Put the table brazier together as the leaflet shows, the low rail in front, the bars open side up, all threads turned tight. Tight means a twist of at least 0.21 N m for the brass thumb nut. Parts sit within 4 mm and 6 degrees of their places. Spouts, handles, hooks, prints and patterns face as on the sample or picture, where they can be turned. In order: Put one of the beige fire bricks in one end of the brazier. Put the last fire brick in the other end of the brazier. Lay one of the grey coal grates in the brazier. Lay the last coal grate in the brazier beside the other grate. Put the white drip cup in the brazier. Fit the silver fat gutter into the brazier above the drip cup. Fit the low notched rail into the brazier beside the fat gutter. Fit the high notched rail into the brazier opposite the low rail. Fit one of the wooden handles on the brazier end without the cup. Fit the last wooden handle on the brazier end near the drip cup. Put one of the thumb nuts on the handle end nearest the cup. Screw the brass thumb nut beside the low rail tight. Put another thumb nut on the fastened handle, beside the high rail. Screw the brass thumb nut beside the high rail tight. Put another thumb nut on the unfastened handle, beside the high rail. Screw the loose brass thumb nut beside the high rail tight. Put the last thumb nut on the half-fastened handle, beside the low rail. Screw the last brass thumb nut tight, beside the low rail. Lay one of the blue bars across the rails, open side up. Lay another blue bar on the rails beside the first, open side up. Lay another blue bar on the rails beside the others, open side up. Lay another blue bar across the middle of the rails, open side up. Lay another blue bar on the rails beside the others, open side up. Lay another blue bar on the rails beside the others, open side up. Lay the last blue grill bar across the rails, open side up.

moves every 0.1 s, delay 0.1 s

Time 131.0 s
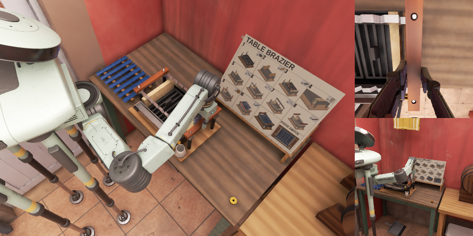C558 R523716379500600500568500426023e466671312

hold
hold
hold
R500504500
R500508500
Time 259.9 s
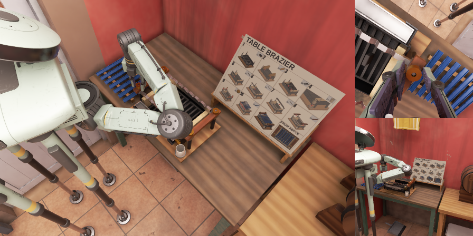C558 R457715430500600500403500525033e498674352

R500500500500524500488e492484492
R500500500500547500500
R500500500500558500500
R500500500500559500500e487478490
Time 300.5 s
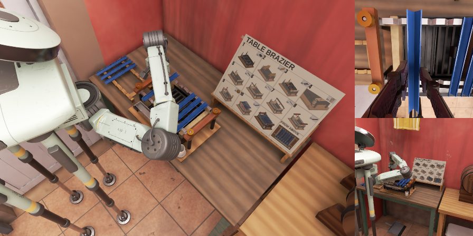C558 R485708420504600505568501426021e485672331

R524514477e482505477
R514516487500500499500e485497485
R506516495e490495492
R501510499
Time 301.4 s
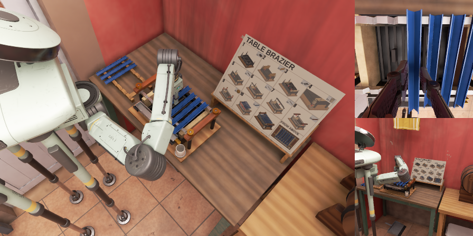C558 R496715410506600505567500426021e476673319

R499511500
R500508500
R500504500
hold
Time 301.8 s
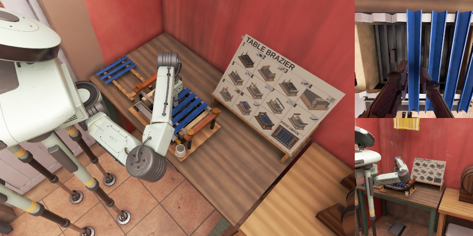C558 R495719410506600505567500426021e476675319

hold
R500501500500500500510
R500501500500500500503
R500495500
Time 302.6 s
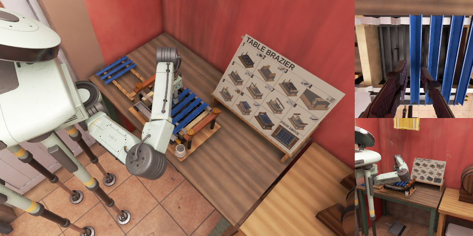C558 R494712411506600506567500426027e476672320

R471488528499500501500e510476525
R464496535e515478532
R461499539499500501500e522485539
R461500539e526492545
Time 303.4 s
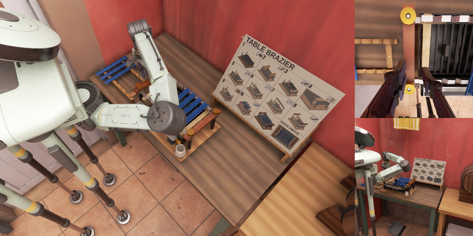C558 R468708437504600503567500426029e491661350

R462517537e518510564
R463520537500500502500e511508561
R463523536e507512561
R465525535500500501500e504515561
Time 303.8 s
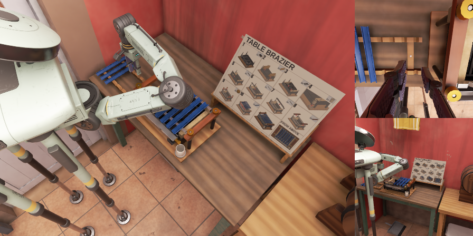C558 R451716455502600501567500426029e499663376

R464526536500500501500
R465526536500500501500
R464526536500500501500
R467525533
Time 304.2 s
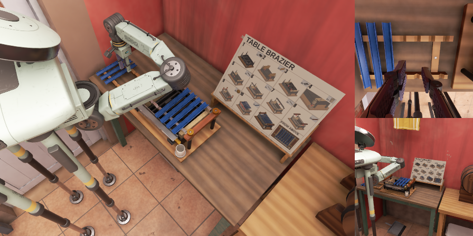C558 R438725467502600500567499426029e498667401

R473524528500500501500
R481523520
R490522511501500501500e496508514
R497515504e500505503
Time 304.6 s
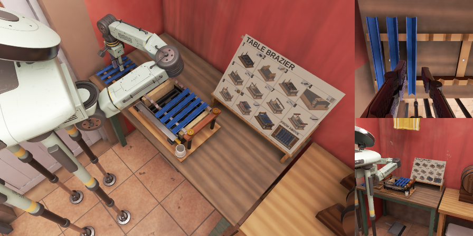C558 R426737479501600499567499426029e493670419

R500507500e501502499
hold
R501500500
hold
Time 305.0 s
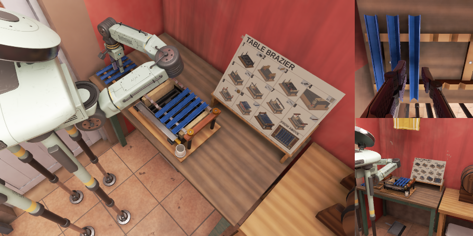C558 R425739480500600500567500426029e493671420

hold
R500507500
R500514500
R500517500
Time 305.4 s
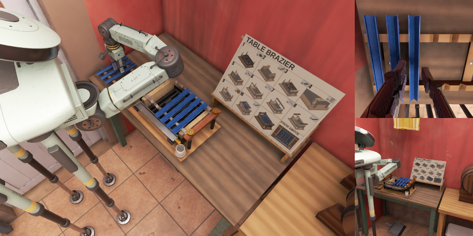C558 R426741480500600500567500426029e493672420

R501515500
R500512500
R500509500
hold
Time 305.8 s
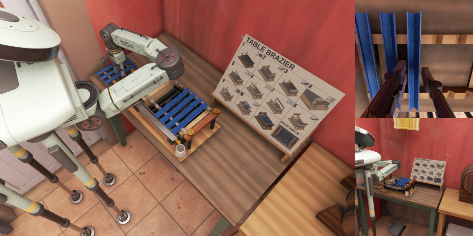C558 R426747480500600500567500426029e494675421

R500501500
R500500500500500500488
hold
hold
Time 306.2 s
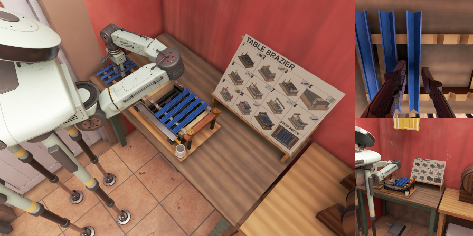C558 R426748480500600500567500426027e494676421

hold
hold
hold
R500500500500500500494
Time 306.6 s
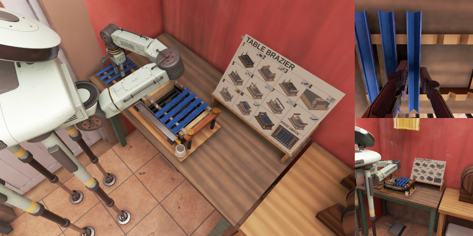C558 R426748480500600500567500426021e494676421

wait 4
R500490500
R501479499e499488495
R508467493e502482484
R516461485
R526461475500500499500
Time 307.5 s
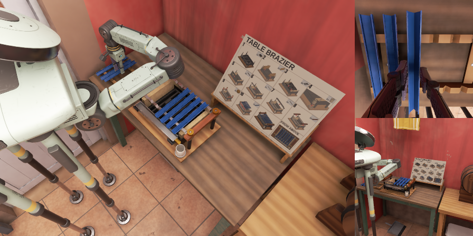C558 R426742480500600500567500426021e494672419

R533465468501500499500
R537468464
R537468464500500499500e511495442
R537468464e506495443
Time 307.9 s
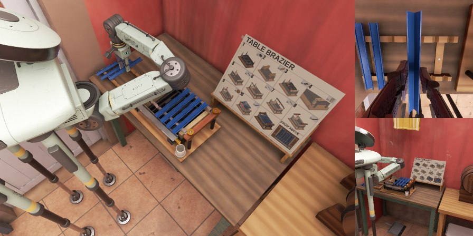C558 R439725467501600502567501426021e499668399

R537468464500500498500
R537469464
R538471463500500499500
R540478462500500499500e496509446
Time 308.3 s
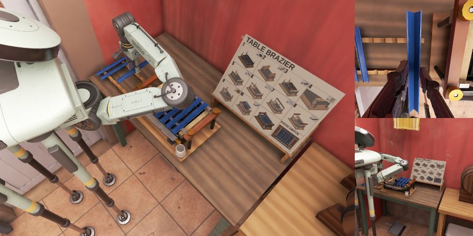C558 R454712452503600503567501426021e500668376

R542485460e487501438
R543494458500500499500e479497433
R543501458500500498500e474498434
R543506459501500498500e470500440
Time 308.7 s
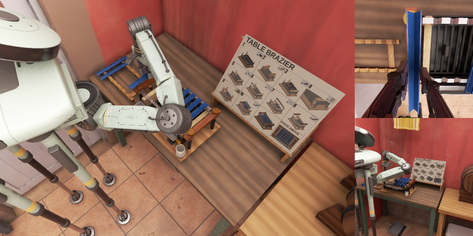C558 R470706436503600504568501426021e496669351

R541509461e473508448
R534512467e478510461
R524515477500501499500e481504472
R513517488e487500483
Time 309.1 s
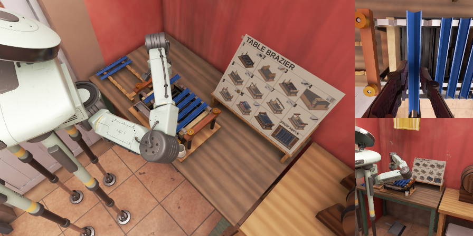C558 R486709420504600505568501426021e485672330

R505516496500500499500e495502493
R501510499
R500504500
hold
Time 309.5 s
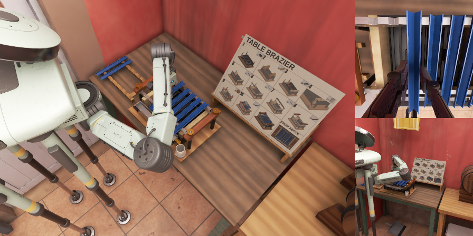C558 R489715417505600505567500426021e481673325

hold
R500504500
R500508500
R500510500
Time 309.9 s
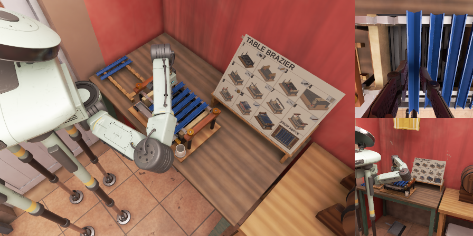C558 R489716417505600505567500426021e481674325

R500508500
hold
R500501500
hold
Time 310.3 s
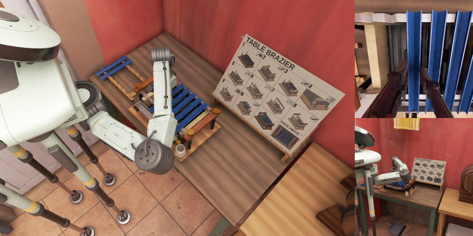C558 R489719416506600505567500426021e482675324

hold
R500501500500500500510
R500501500500500500503
R500495500
R500484500
R496475504500500500504
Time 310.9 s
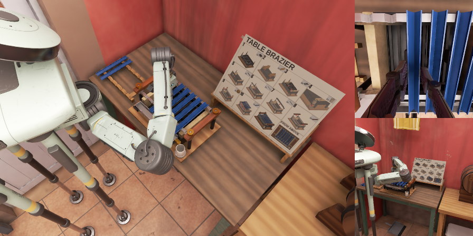C558 R489719416506600505567500426025e482675324

R490474510
R481481519e505477519
R471491528499500501500e509474528
R463498536e513474538
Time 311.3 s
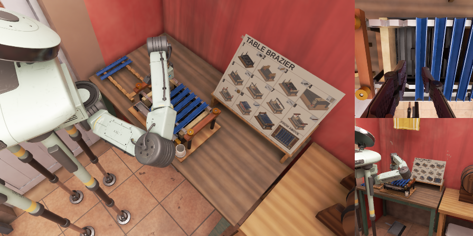C558 R486709420506600506567500426029e483669329

R460502539499500501500e521485547
R460504539499500501500e524493552
R461506539e525501557
R460509540500500502500e523505562
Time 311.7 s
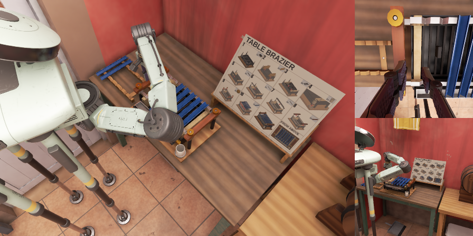C558 R470709435505600503567499426029e490661347

R461513539500500502500e522513565
R461516538e514508564
R461519538500500501500e509509565
R463520537500500501500e504511564
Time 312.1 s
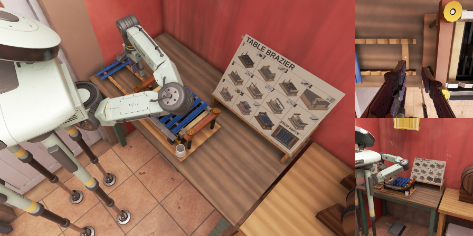C558 R456713450503600502567500426029e499664373

R463521537
R463522537500500502500
R463521536
R464520536500500501500e486512557
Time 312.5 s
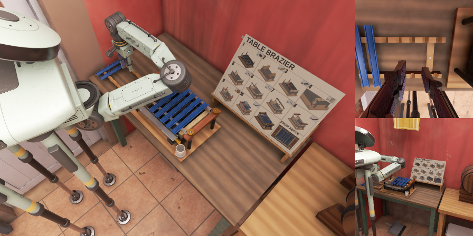C558 R439723467502600501567500426029e498666399

R464520537500500501500e485521557
R466521534
R472521528500500501500
R481519520
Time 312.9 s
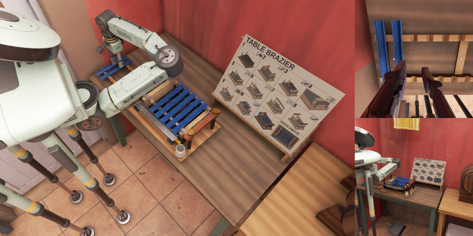C558 R424732482501600500567499426029e492672422

R490519512
R497514505
R500507501
hold
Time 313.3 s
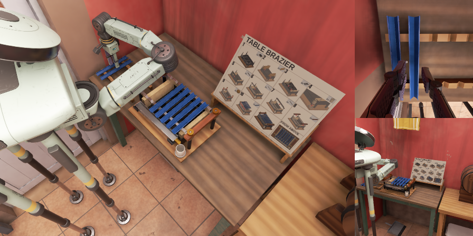C558 R419739487501600500567499426029e488676430

hold
hold
R501508500
R500515499
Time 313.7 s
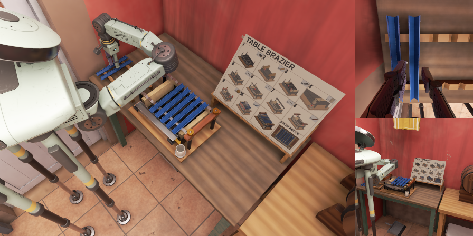C558 R419739487500600500567500426029e489676430

R500518499
R500514500
R500511500
R500508500
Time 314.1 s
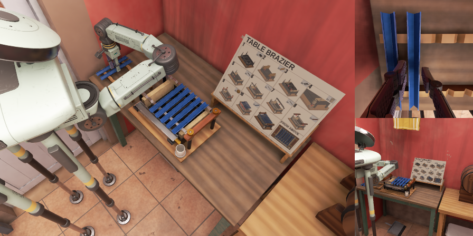C558 R419746487500600500567500426029e489679431

R500505500
Re501499499
hold
R500499500500499500488
